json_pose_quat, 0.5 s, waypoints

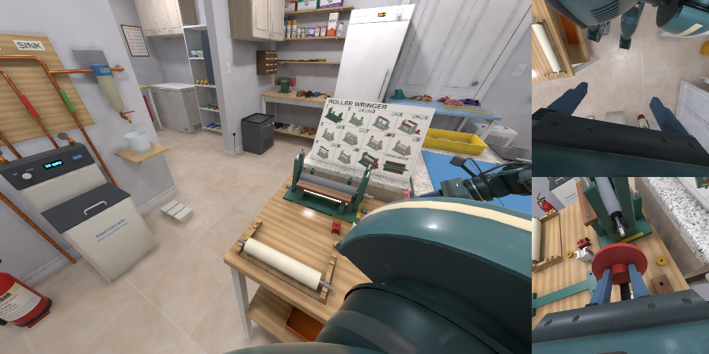R 127 -685 124, 66 24 -71, 24 -97 -9, 29. L 260 124 418, 0 0 -100, 0 100 0, 110. Base. Head -39 34. Camera 98 -55 510, 64 -51 -57, -62 -78 0
{"right": {"position": [0.127, -0.685, 0.124], "rotation": [0.090, -0.920, -0.095, -0.370], "gripper": 0.029}, "left": {"position": [0.260, 0.124, 0.418], "rotation": [0.000, 0.000, -1.000, 0.001], "gripper": 0.110}, "base": [0.000, 0.000, 0.000], "head": [-0.674, 0.601]}

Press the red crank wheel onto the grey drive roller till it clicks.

{"right": {"position": [0.199, -0.687, 0.100], "rotation": [0.110, -0.807, -0.160, -0.557], "gripper": 0.021}, "left": {"rotation": [0.000, 0.000, -1.000, 0.000]}}
